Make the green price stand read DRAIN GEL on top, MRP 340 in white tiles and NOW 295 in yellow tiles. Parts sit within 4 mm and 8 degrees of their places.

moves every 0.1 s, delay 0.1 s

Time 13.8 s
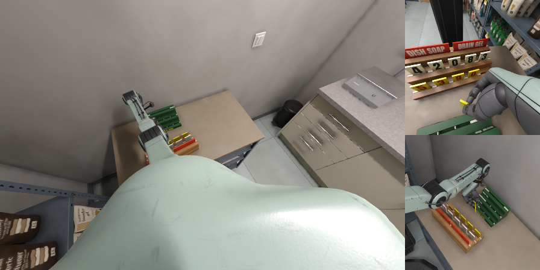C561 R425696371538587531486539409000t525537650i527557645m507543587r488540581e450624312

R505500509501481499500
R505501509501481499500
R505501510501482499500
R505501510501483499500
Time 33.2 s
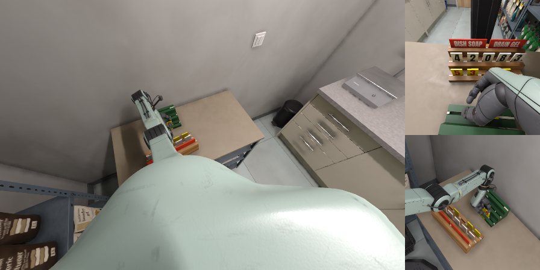C561 R442698383537583542512540409002t525530649i527560647m507543587r488540581e455624314

R508497495499519502500
R508498495499518502500
R508498496499518502500
R508498497499519502500
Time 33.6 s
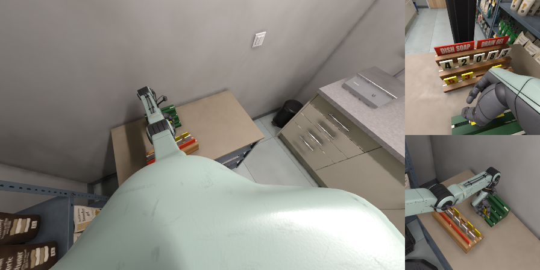C561 R446697381545584529485539409002t525530649i527560647m507543587r488540581e458621318

R507498497499519502500
R507498497499518502500
R507499497498518501500
R508499497498518501500
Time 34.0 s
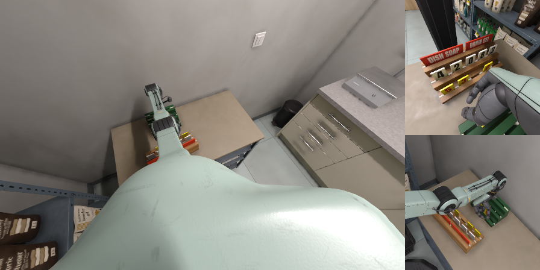C561 R450696379550586512456537418002t525530649i527560647m507543587r488540581e463619323

R508499498499518502500
R508499498499519502500
R508499497498519501500
R507499498499518501500
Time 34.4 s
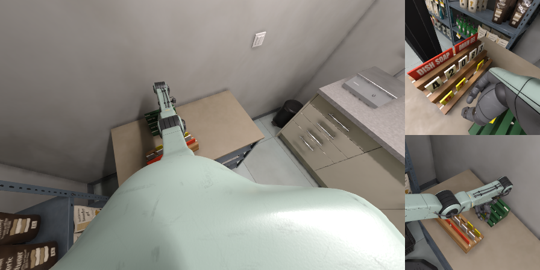C561 R453696377549587498436534431002t525530649i527560647m507543587r488540581e468620323

R507499498499518501500
R508499498499518502500
R508499498499518502500
R508500498498519501500
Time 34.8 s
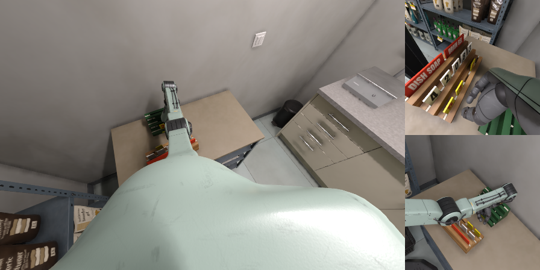C561 R456695375545588483419532450002t525530649i527560647m507543587r488540581e474623323

R508500498498519501500
R507500498499518501500
R507499498499518501500
R508499498498518501500
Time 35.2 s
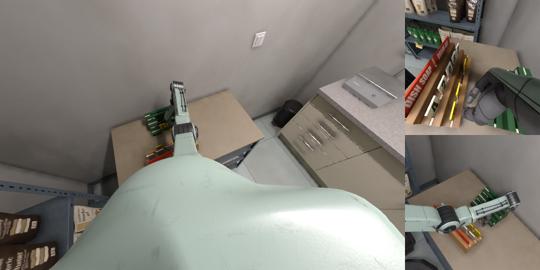C561 R458695374537588470408530475002t525530649i527560647m507543587r488540581e480628320

R508499498498518501500
R508499498499519501500
R507500498499519501500
R507500498499518501500
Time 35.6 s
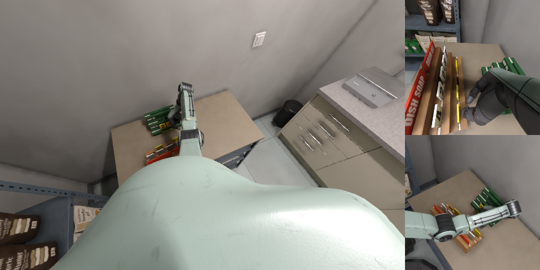C561 R461695373525588459404528501002t525530649i527560647m507543587r488540581e486634316

R507499498498518501500
R507499498498518501500
R507499498499518501500
R508500498499518501500
